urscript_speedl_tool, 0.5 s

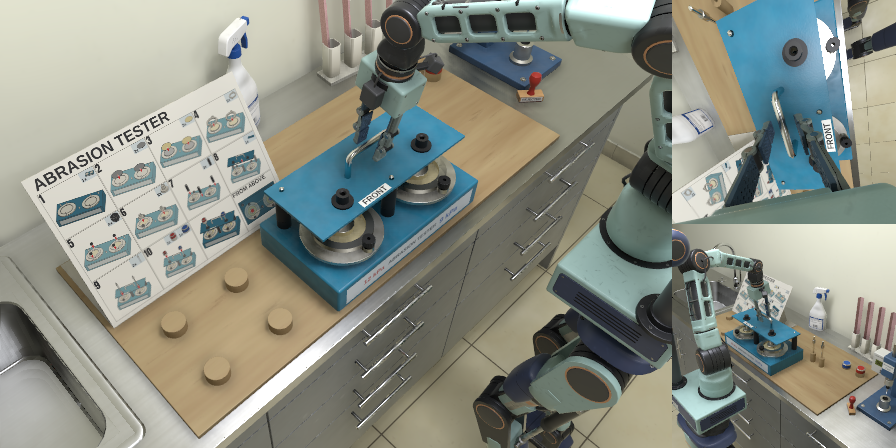R 74 774 850, -14 98 15, 68 20 -70, 38. Base. Camera 1002, 1 76 65, 100 -1 0

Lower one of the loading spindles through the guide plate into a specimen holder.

speedl(in_tool([0.013, -0.023, -0.084, -0.01, 0.02, 0.00]), a=5)
rq_move(185)
set_base([0.000, 0.000, 0.000])
